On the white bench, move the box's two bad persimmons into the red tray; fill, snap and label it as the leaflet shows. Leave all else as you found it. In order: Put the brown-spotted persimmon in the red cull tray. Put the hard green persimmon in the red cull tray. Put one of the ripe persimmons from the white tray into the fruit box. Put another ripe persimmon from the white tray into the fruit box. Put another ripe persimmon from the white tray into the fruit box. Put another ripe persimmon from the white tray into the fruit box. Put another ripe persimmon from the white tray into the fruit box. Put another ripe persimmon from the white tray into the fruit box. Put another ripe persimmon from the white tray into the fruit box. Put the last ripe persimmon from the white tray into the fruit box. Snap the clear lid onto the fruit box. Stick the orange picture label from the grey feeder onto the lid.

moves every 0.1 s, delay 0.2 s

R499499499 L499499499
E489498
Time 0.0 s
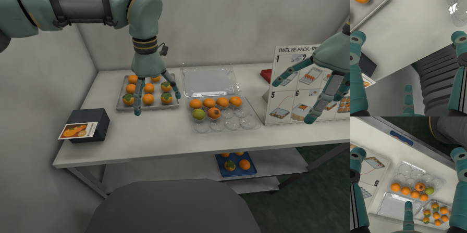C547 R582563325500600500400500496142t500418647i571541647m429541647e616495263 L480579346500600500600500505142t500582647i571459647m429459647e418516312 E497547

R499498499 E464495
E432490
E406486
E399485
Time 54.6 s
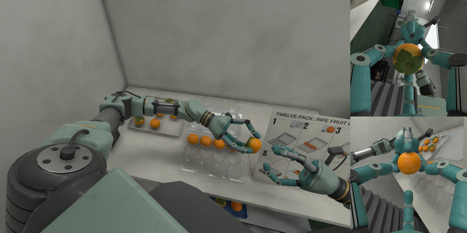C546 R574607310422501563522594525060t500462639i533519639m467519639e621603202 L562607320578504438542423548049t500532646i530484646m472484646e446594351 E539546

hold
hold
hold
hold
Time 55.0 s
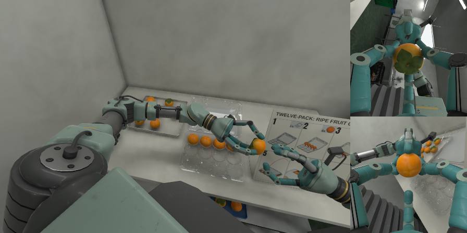C546 R574606311422500562521594527060t500462639i533519639m467519639e620604203 L563606319578500438540424551049t500532646i530484646m472484646e447597350 E539546

R499499499 L499499500
hold
hold
R499499499 L499499499
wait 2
R492499504
R486499510
R480498515
R479498516
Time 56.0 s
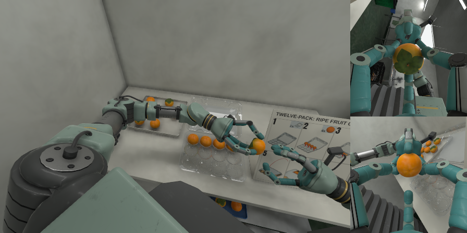C546 R572607311422500562521594527060t500462639i533519639m467519639e620605205 L563606319578500438540423551049t500532646i530484646m472484646e447597350 E539546

R481498514500500499500
R485499510
R491498505
R495498502
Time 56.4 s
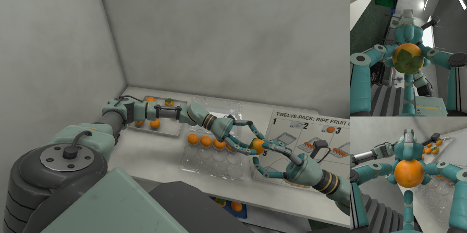C546 R567606316422500562521594527060t500462639i533519639m467519639e619606209 L563606319578500438540424551049t500532646i530484646m472484646e447597350 E539546

hold
Rt500502499i496498495m504498495
Rt500506494i496497494m505497494
Ri496497494
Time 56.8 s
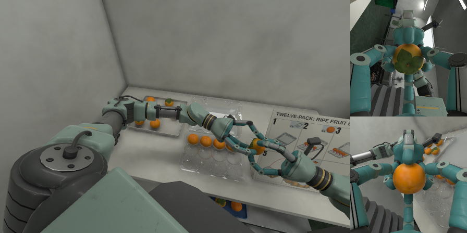C546 R564606318422500562522594527060t500462639i533519639m467519639e618606211 L563606319578500438540423551049t500532646i530484646m472484646e447597350 E539546

Rt500503495i501500500m504498497
Rt500500499i501501502m504498499
Rt500497504m501500499
Rt500499504i495497497m502499499
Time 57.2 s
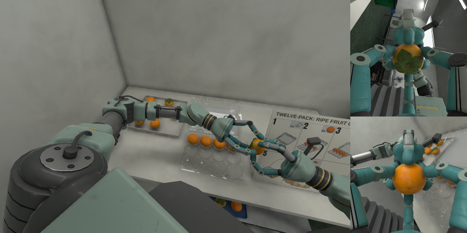C546 R564606318422500562522594527050t500468634i530517634m472516634e618606211 L563606319578500438540424551049t500532646i530484646m472484646e447597350 E539546

Rt500501503i492495496m504498498
Rt500503500
Rt500504497i493496496m505497498
Lt500496500i496503499m504504499
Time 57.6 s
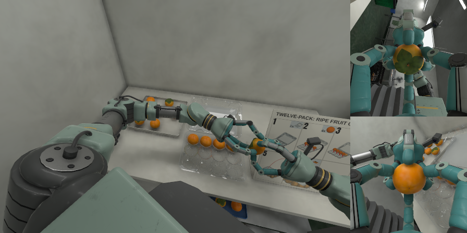C546 R564606318422500562522594527049t500466637i529516634m474515633e618606211 L563606319578500438540424551049t500532646i530484646m472485646e447597350 E539546

Lt500499500i499501500m501501500
Lt500501500i501500500m499499500
Rm505498498 Lt500502499i502499500m498498500
Lt500503500i503499500m497498500
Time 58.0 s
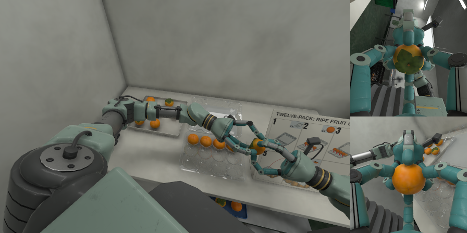C546 R564606318422500562522594527047t500467636i528516633m474515633e618606211 L563606319578500438540424551050t500533647i530483647m472485646e447597350 E539546

Lt500504500i504498500m496498500
Lt500505500i504497500m495496500
Lt500505500m495497500
hold
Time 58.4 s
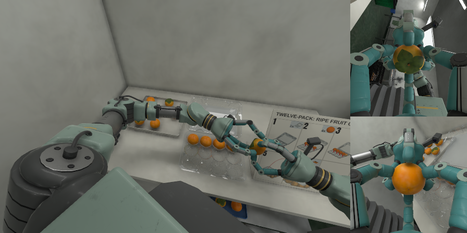C546 R564606318422500562522594527047t500467635i527515633m474515633e618606211 L563606319578500438540423551058t500537646i533482647m469483646e447597350 E539546

hold
R501499498 L498499500
R508499492e503496495 L491499506501500501500
R515499486499500499500e507492488 L482499514502500502500
R517501483496501495500e512483485 L473501525506501505500
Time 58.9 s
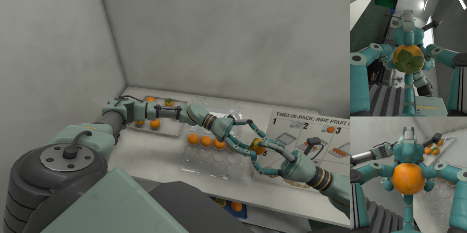C546 R564606318422500562522594527047t500467635i527515633m474515633e618606211 L563606319578500438540424551065t500541646i535480647m465480646e447597350 E539546

R513504483491501490500 L468505533509501510500
R505507488488502486500 L466507538513502513500
R499508493486502484500 L467509539515502516500e487458512
R495509496485502483500t500503500m506497497 L469509539516502517500
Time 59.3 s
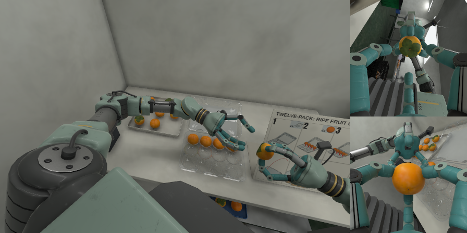C546 R569607313422507563527594522047t500467635i527515633m474515633e622601206 L555608327578508438544423546065t500541646i535480647m465480646e441591352 E539546

R494509498485502483500 L470509538516502517500
R493509498485503483500 L470509538516502517500
R493508499485503483500 L469510538516502517500
R493508500485503483500 L470509538517502517500
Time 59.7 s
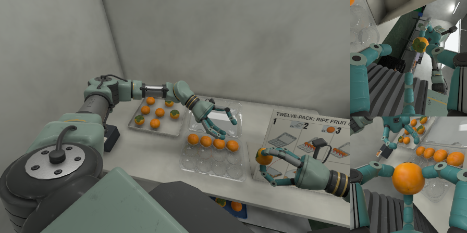C546 R569612311429536560547588503047t500466636i528515633m474514632e629584208 L543613342571537440562427529065t500541646i535480647m464480646e435574355 E539546

R493508502485503483500 L470510537517502517500
R493509504485503483500 L471509537517502517500
R494509506485503483500e496464541 L470510537516502518500
R494509508485503483500e492465545 L471510537516502518500
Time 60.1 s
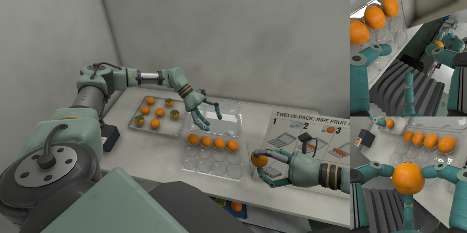C546 R567616312439557555562578489047t500466636i528515633m474514632e631573215 L533617355562558447574435516065t500541646i535480647m464480646e434568356 E539546

R495509510485503483500 L471510537516502518500
R495509512485503483500 L471510536516503517500
R496509513485502483500 L471510536516503517500
R496509515485502483500 L471510536517502517500
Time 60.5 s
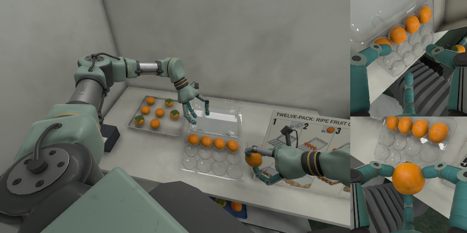C546 R565621314454577544575560474047t500466636i528515633m474514632e629561230 L523622368546579459587451503065t500541646i535480647m464480646e435561357 E539546

R496509517485503483500 L471510536517502517500
R496509519485503483500 L471510536517502517500
R496509520485503483500 L472510535516502517500
R496510521485502483500 L475509532515502516500e518489503
